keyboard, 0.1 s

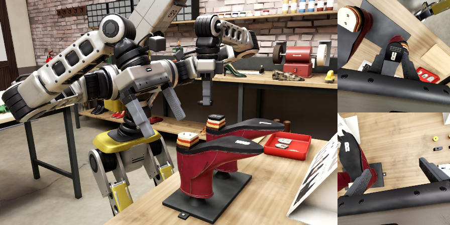R -14 169 545, 43 87 -25, -52 1 -86, 110. L 109 190 826, 0 100 1, 24 -1 97, 37. Base. Camera 462, -1 26 96, 100 4 0

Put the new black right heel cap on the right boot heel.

R> a8 r4 s19 L> a13 f6 s23 e4 x12
